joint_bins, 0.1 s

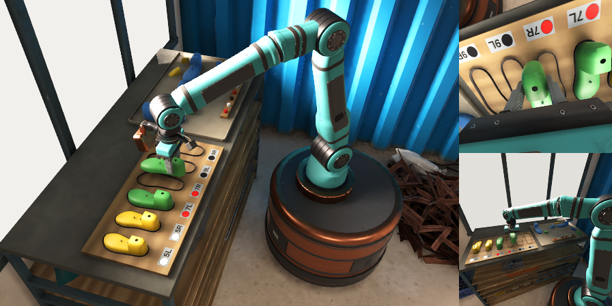R joints -46 10 98 0 71 45, 541 494 75, 0 -1 -100, -1 100 -1, 43. Camera 61 1299 1025, 24 -68 -70, -94 -34 1

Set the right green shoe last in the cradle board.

127 129 128 128 127 129 67
